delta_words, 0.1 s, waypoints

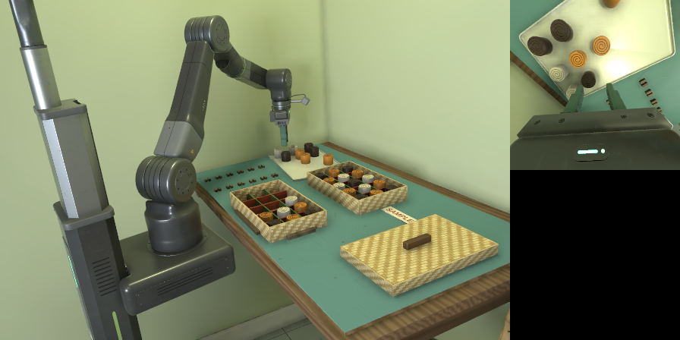R 63 458 1544, 0 100 -1, -13 -1 -99, 43. Base. Camera 554, -3 34 94, 100 10 0

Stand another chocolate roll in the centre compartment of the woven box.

R right 1 down 22 away 15 tipaway 1 B500500500
